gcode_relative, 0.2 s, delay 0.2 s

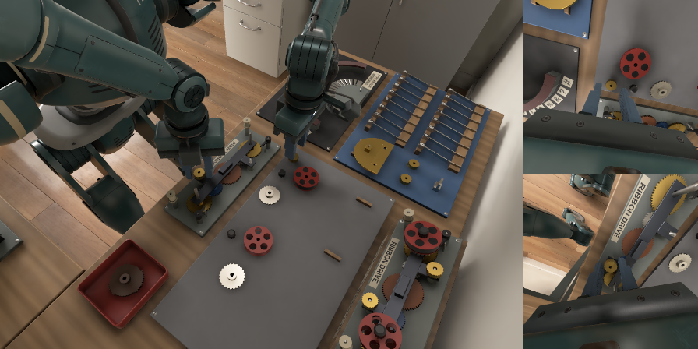R 304 -48 40, -1 1 -100, 77 63 0, 28. L 427 113 44, 0 1 -100, -1 -100 -1, 32. Base. Camera 604 -290 550, -31 49 -81, 82 57 2

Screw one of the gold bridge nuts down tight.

T1 G91 G1 X-0.5 Y-0.2 Z0.6 A-0.1 B0.1 C24.1 S27.3
T2 G91 G1 X0.0 Y0.0 Z0.0 A0.0 B0.0 C0.0 S31.8
